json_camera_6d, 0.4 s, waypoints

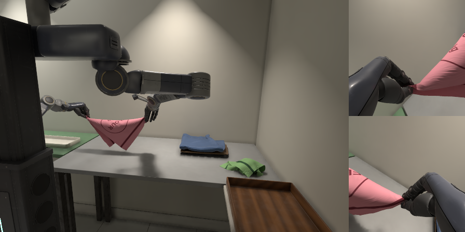R -167 21 1152, -29 84 47, -2 -49 87, 0, tips 15 46 124, 23 52 126, 6 53 126, -13 47 122, -28 48 109. L -540 4 1204, 32 71 62, -50 69 -53, 0, tips 14 -42 124, 22 -49 125, 6 -48 126, -13 -47 122, -28 -49 109. Base. Camera 1259, 2 -98 -21
{"right": {"position": [-0.167, 0.021, 1.152], "rotation": [-0.958, -0.238, -0.160, -0.022, -0.494, 0.869], "gripper": 0.000, "thumb": [0.015, 0.046, 0.124], "index": [0.023, 0.052, 0.126], "middle": [0.006, 0.053, 0.126], "ring": [-0.013, 0.047, 0.122], "little": [-0.028, 0.048, 0.109]}, "left": {"position": [-0.540, 0.004, 1.204], "rotation": [0.805, 0.135, -0.577, -0.496, 0.686, -0.532], "gripper": 0.000, "thumb": [0.014, -0.042, 0.124], "index": [0.022, -0.049, 0.125], "middle": [0.006, -0.048, 0.126], "ring": [-0.013, -0.047, 0.122], "little": [-0.028, -0.049, 0.109]}, "base": [0.000, 0.000, 0.000]}

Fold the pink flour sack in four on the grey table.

{"right": {"position": [-0.164, 0.046, 1.185], "rotation": [-0.968, -0.207, -0.140, -0.019, -0.499, 0.866], "gripper": 0.001, "thumb": [0.021, 0.082, 0.103], "index": [0.018, 0.028, 0.115], "middle": [0.005, 0.040, 0.119], "ring": [-0.013, 0.047, 0.122], "little": [-0.028, 0.048, 0.109]}, "left": {"position": [-0.537, 0.027, 1.237], "rotation": [0.800, 0.137, -0.584, -0.500, 0.691, -0.522], "gripper": 0.000, "thumb": [0.020, -0.078, 0.103], "index": [0.018, -0.027, 0.114], "middle": [0.005, -0.037, 0.119], "ring": [-0.013, -0.047, 0.122], "little": [-0.028, -0.049, 0.109]}, "base": [0.000, 0.000, 0.000]}
